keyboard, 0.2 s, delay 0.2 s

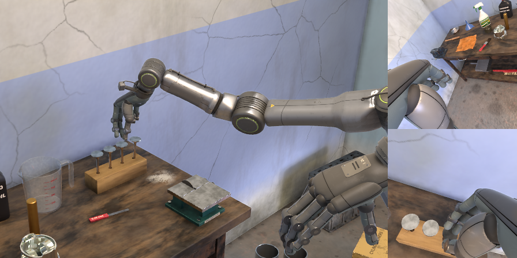R -202 881 1669, -8 96 -27, -58 17 80, 16, tips 18 39 148, 29 73 150, 7 73 149, -12 47 79, -26 46 71. L 241 567 745, 0 100 0, 100 0 2, 114, tips 18 13 147, 25 -124 148, 5 -124 149, -15 -125 145, -33 -123 122. Camera 1057, 2 46 89, 100 -4 0

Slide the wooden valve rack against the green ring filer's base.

R> a3 f2 i1 q1
